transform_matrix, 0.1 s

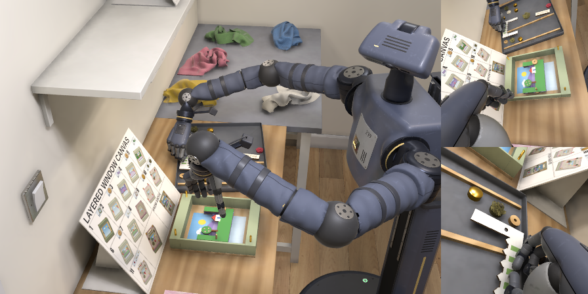R 612 -398 10, 0 0 -100, 43 90 0, 0, tips 18 38 107, 19 56 107, 6 43 75, -10 40 66, -22 39 60. L 561 187 312, -17 20 -97, -19 95 23, 96, tips 15 12 123, 21 -106 124, 4 -106 125, -13 -107 122, -28 -104 102. Base. Camera 653 1139 1165, -9 -81 -59, -99 13 -2
right matrix: -0.903 0.430 0.003 0.612 0.430 0.903 0.001 -0.398 -0.003 0.002 -1.000 0.010; gripper: 0.000; thumb: 0.018 0.038 0.107; index: 0.019 0.056 0.107; middle: 0.006 0.043 0.075; ring: -0.010 0.040 0.066; little: -0.022 0.039 0.060
left matrix: -0.967 -0.190 -0.168 0.561 -0.222 0.954 0.200 0.187 0.123 0.231 -0.965 0.312; gripper: 0.096; thumb: 0.015 0.012 0.123; index: 0.021 -0.106 0.124; middle: 0.004 -0.106 0.125; ring: -0.013 -0.107 0.122; little: -0.028 -0.104 0.102
base: 0.000 0.000 0.000

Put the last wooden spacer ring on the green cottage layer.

right matrix: -0.900 0.437 0.002 0.611 0.437 0.900 -0.002 -0.398 -0.003 -0.001 -1.000 0.006; index: 0.019 0.057 0.108; little: -0.021 0.039 0.060
left matrix: -0.967 -0.192 -0.168 0.561 -0.224 0.954 0.201 0.187 0.122 0.232 -0.965 0.311
